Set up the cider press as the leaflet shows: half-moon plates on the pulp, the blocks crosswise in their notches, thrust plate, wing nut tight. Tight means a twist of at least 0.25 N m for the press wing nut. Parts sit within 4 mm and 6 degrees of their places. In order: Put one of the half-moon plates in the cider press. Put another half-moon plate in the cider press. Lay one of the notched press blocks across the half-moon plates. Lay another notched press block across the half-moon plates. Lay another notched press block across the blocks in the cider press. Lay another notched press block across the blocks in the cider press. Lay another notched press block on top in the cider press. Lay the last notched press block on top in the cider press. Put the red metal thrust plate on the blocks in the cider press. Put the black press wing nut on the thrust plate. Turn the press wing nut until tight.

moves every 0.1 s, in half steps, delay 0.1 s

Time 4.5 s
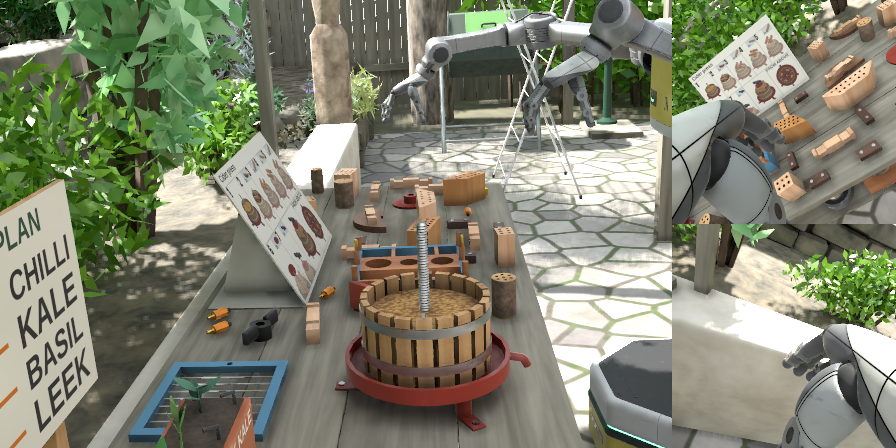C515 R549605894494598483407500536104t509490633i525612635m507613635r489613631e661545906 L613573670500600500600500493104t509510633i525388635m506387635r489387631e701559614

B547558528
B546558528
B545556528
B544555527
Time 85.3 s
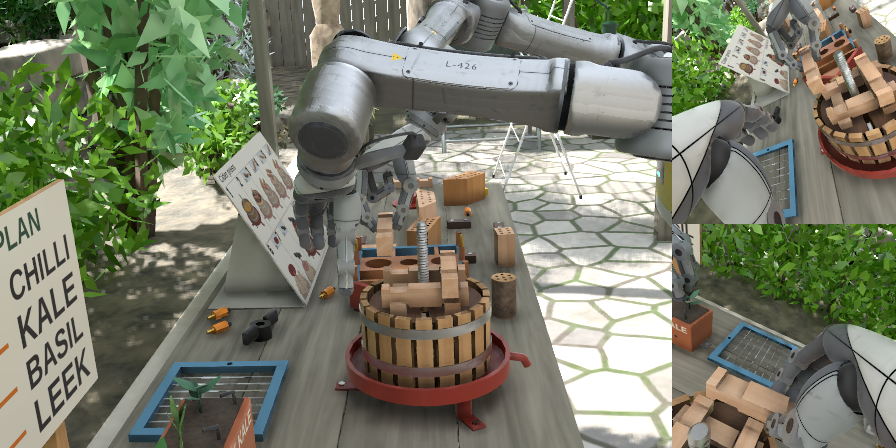C515 R515581541497596473401500511016t516536633i526568635m507568634r489547560e567514634 L496576483500600502520502402104t507526626i525372624m507371625r489371621e584529457

R520532477
R513518492
hold
hold
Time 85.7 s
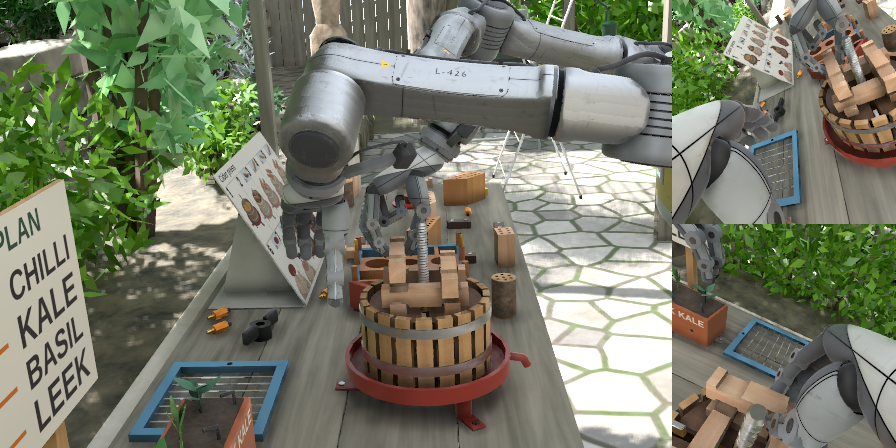C515 R518587534497596473401500511016t516536633i526568635m507568634r489547560e567517628 L493577481500600501522501403104t507526626i525372624m507371625r489371621e582530459

hold
R503508500500502500500
R503516500500504500500
R504520501
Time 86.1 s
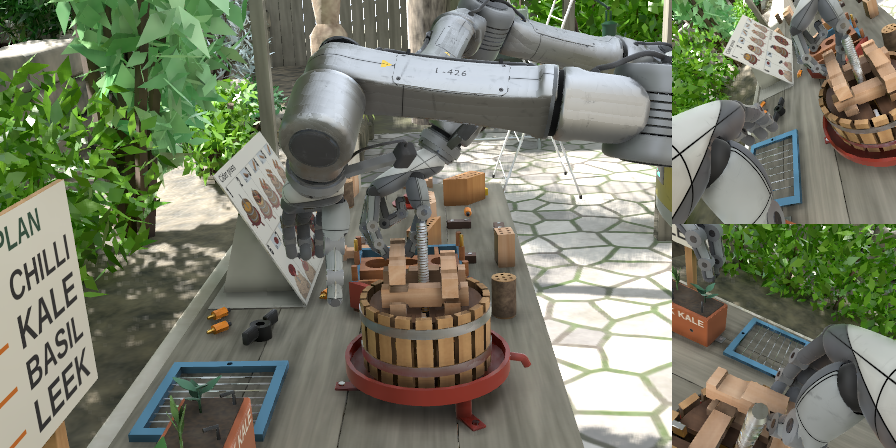C515 R518589534497596473401500512016t516536633i526568635m507568634r489547560e567518627 L493577481500600501522501403104t507526626i525372624m507371625r489371621e582530459

R503516502
R503512502
R502510504
R502508504
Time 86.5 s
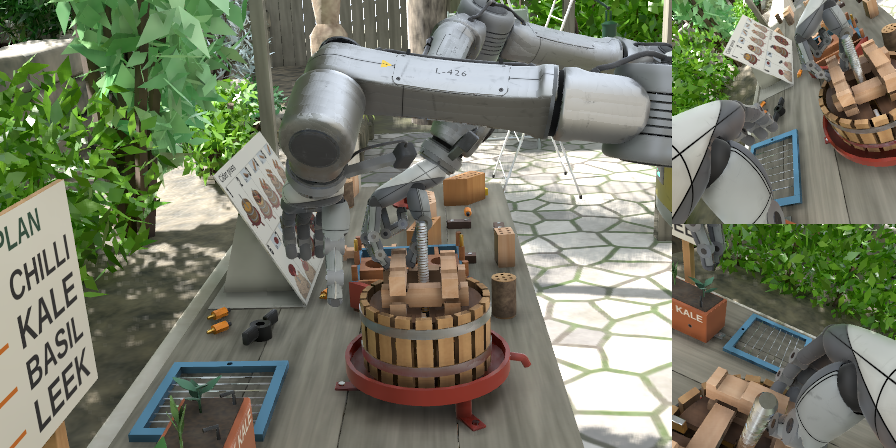C515 R518592534496596473401500513016t516536633i526568635m507568634r489547560e567520626 L493577481500600501522501403104t507526626i525372624m507371625r489371621e582530459

R503504502
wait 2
R502502501
hold
Rt504523491i498487496m498488495
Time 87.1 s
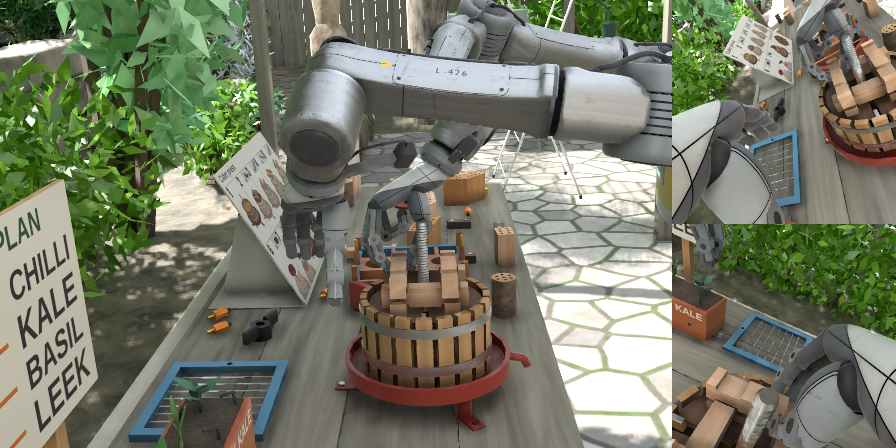C515 R518593534496596473401500513016t516536633i526568635m508568634r489547560e567520626 L493577481500600501522501403104t507526626i525372624m507371625r489371621e582530459

R502500501t501508498i499496499m499496499
R503498502t500499500i500501500m501500500
R503498502m501501500
R503496502i500501500m501502500
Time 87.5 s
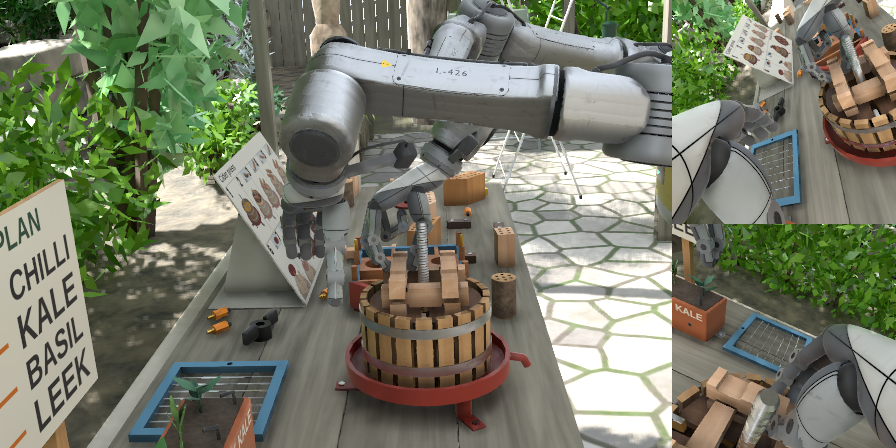C515 R518593534496596473401500513019t516533634i526568635m507568634r489547560e567520626 L493577481500600501522501403104t507526626i525372624m507371625r489371621e582530459

Rt500501499i500501500
R500492503t500499499i500503500m500504500
R499474504t500497500i500505500m500504500
R496456512i500503500
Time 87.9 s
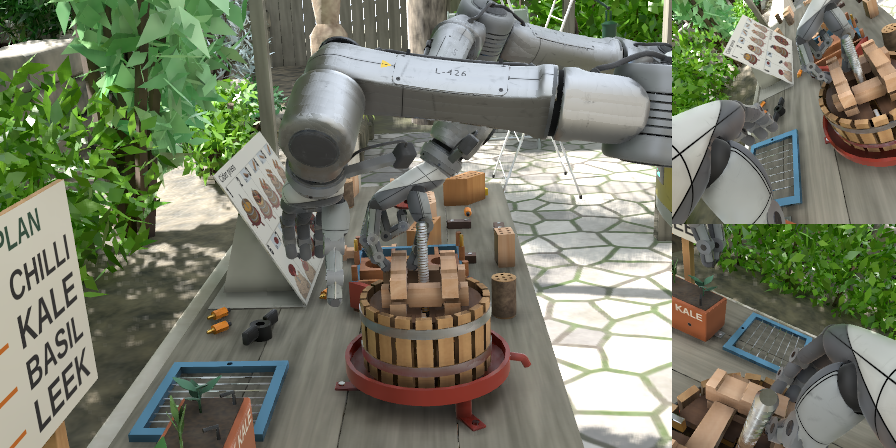C515 R518592534497596473401500513021t516533633i526570635m508571634r489547560e567520626 L493577481500600501522501403104t507526626i525372624m507371625r489371621e582530459

R493454532500504500500i500501500m500501500
R494462555500510500500t500498500r500498505
R500474580500516500500t500498500m499500501e504468548 L502498504
R510488597500522500500t500498501r500499506
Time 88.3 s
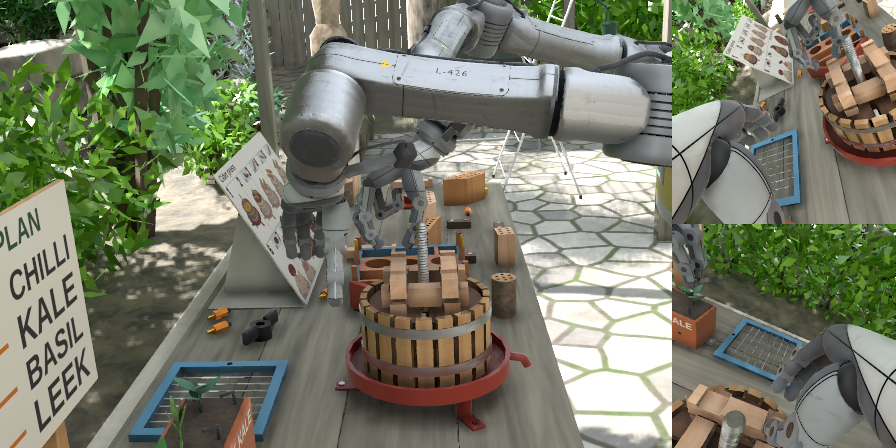C515 R516584541495596473402500517027t515530633i526573635m508573634r489545563e568513635 L493577481500600501522501403104t507526626i525372624m507371625r489371621e582530459

R520502617500530500500r500499506
R526512629500534500500i500501500r500499505
R531518636503536500500
R531520636504536498500r500499502
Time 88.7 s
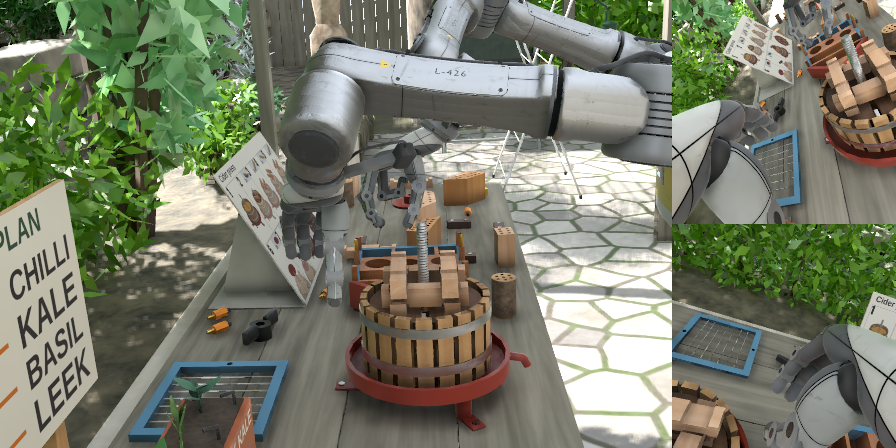C515 R519584562490596473406499535029t515528634i526573635m507574635r489544570e569508647 L493577481500600501522501403104t507526626i525372624m507371625r489371621e582530459

R531520636502536497500
R530522637501536498500
R530522637501536498500
R530522637503536500500e522496571
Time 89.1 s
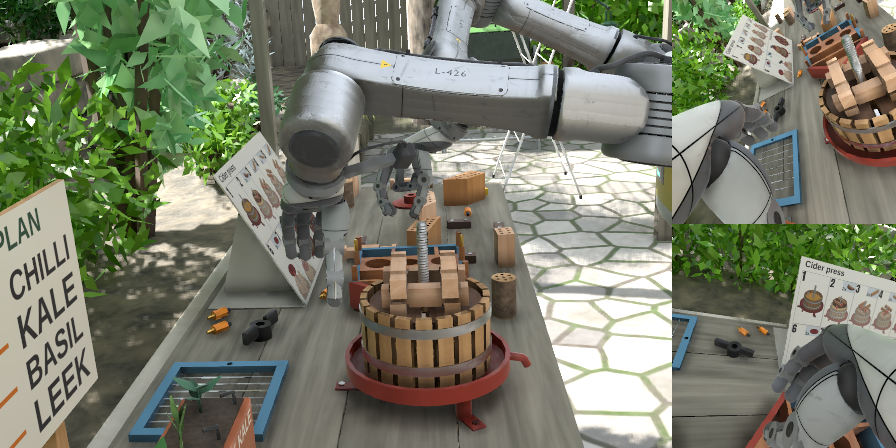C515 R525588589484596477418500557030t515528634i526574635m507574635r489543571e573505663 L493577481500600501522501403104t507526626i525372624m507371625r489371621e582530459

R531520636504536498500e523498570
R531520636502538497500e526502572
R529522634501538498500
R530524637501536498500
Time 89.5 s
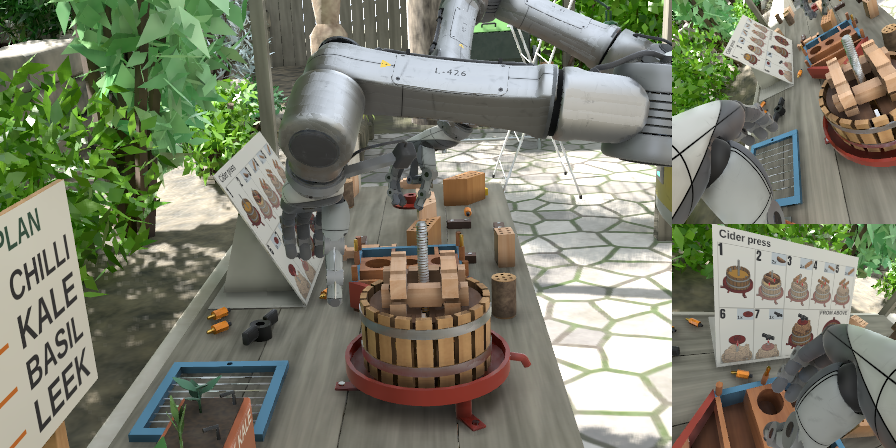C515 R530592617478596482435500576030t515528634i526574635m507574635r489543571e578504680 L493577481500600501522501403104t507526626i525372624m507371625r489371621e582530459

R530522637501536498500
R530522637501538498500
R529522634503538500500e541512568
R529522634503536500500e547512568
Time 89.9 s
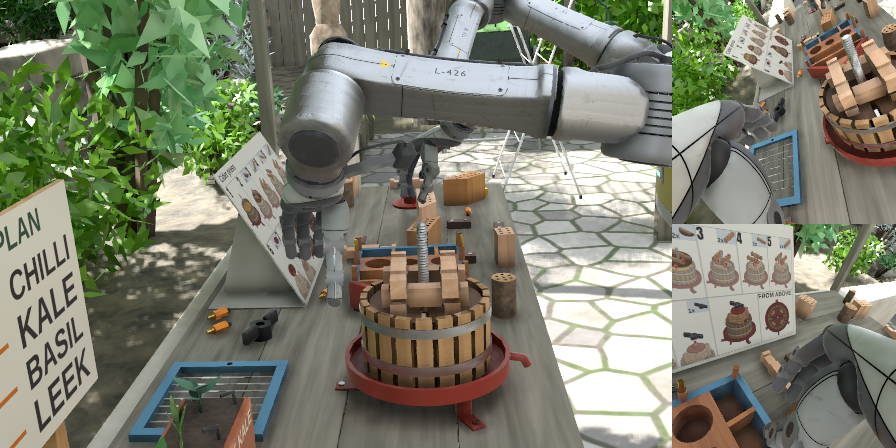C515 R537598648474596488459500591030t515528634i526574635m507574635r489543571e589507701 L493577481500600501522501403104t507526626i525372624m507371625r489371621e582530459

R529520634501536498500e553516570
R530522637501536498500e556522569
R530522637501536498500e558522563
R528520636503538500500
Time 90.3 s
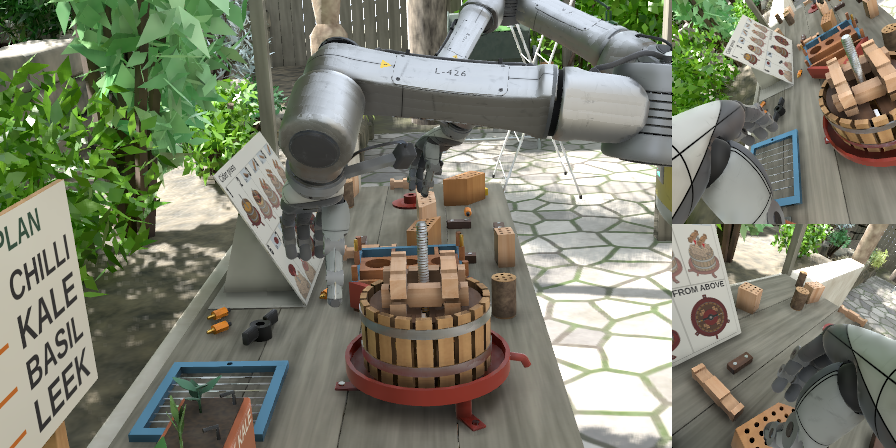C515 R542602676473596495483500598030t515528634i526574635m507574635r489543571e602510715 L493577481500600501522501403104t507526626i525372624m507371625r489371621e582530459

R528520633502538501500
R529522634502536501500
R529520634500536500500
R529520634501536498500e550518533
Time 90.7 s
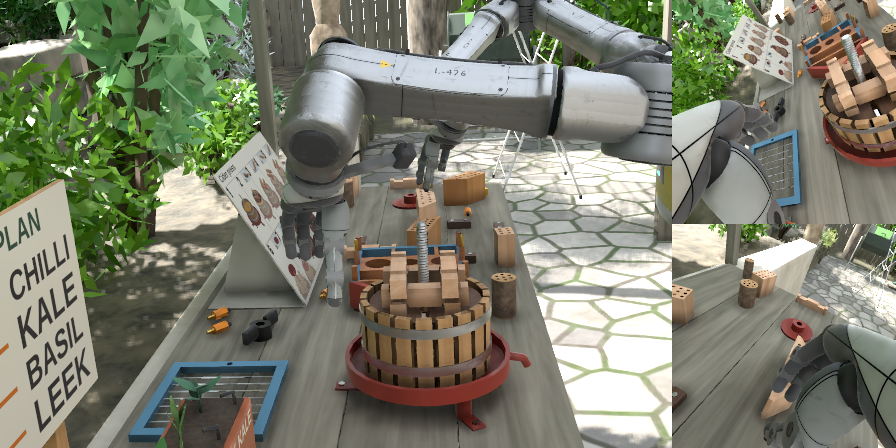C515 R548607703472596502508500600030t515528634i526574635m507574635r489543571e616515727 L493577481500600501522501403104t507526626i525372624m507371625r489371621e582530459

R526520629503534500500
R525518621502532501500
R521514598502526501500
R515508571502520501500
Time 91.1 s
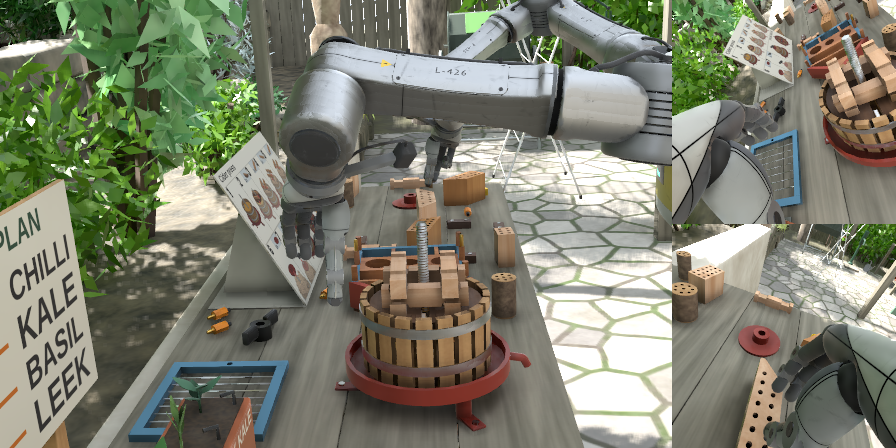C515 R553611729474596508532500595030t515528634i526574635m507574635r489543571e625519732 L493577481500600501522501403104t507526626i525372624m507371625r489371621e582530459

R508504536
hold
hold
hold
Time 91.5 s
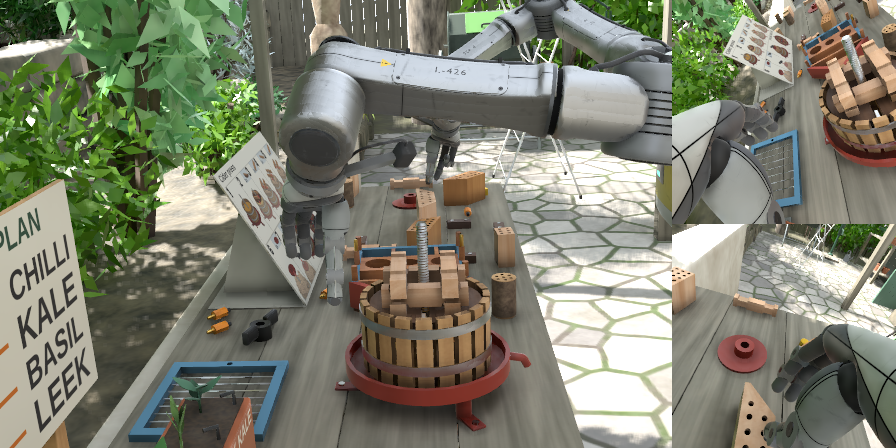C515 R554612736474596510538500593030t515528634i526574635m507574635r489543571e626520733 L493577481500600501522501403104t507526626i525372624m507371625r489371621e582530459

hold
hold
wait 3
B500497497
B502486489
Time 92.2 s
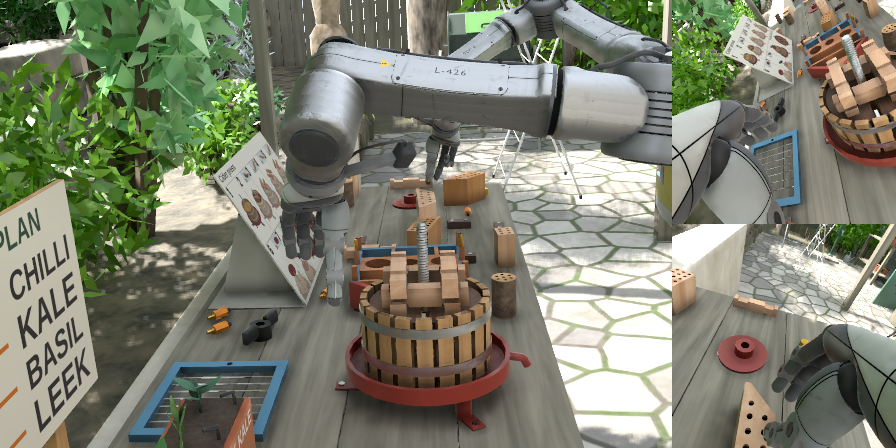C515 R554612736474596511538500593030t515528634i526574635m507574635r489543571e626520733 L493577481500600501522501403104t507526626i525372624m507371625r489371621e582530459

B503472479
R503506510 B504457468
B504447459
B505440454
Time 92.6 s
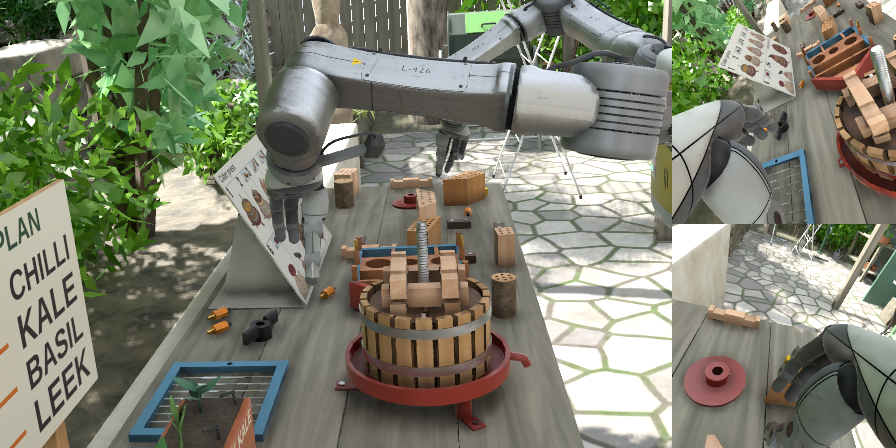C515 R565612756475596513544499590030t515528634i526574635m507574635r489543571e634520745 L486577506500600501516501401104t507526626i525372624m507371625r489371621e576530474

B505438453
R502494494500500500500 B505440454
B504447459
B503457467
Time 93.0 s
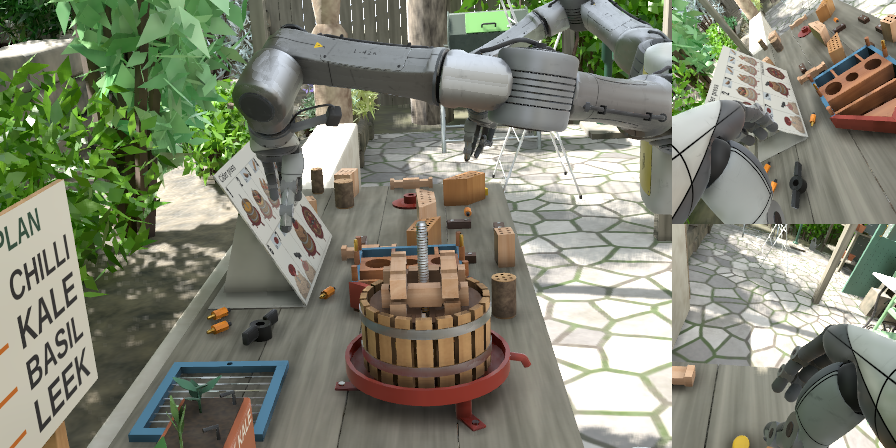C515 R591612794477596515555500583030t515528634i526574635m507574635r489543571e657520773 L480577557500600501502501400104t507526626i525372624m507371625r489371621e563530512

B502471477
B502485488
B503490491
B507483485
